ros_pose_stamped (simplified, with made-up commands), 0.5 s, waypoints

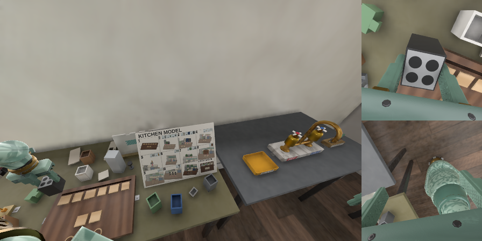R 309 -425 303, 0 0 -100, -93 -36 0, 110. L 193 671 133, 1 2 -100, 63 -78 -1, 50. Base. Head 16 38. Camera 111 24 686, 76 22 -61, 28 -96 0
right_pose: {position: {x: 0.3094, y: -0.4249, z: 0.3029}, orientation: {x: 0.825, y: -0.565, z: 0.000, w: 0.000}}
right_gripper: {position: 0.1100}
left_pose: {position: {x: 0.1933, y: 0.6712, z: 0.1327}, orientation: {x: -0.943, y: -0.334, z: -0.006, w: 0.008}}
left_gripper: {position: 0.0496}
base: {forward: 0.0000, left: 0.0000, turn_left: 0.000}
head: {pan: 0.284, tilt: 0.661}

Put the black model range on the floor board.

right_pose: {position: {x: 0.3094, y: -0.4248, z: 0.3030}, orientation: {x: 0.826, y: -0.564, z: 0.000, w: 0.001}}
left_pose: {position: {x: 0.1888, y: 0.5825, z: 0.1407}, orientation: {x: -0.705, y: -0.709, z: -0.002, w: 0.008}}
left_gripper: {position: 0.0440}
base: {forward: 0.0001, left: 0.0001, turn_left: -0.001}
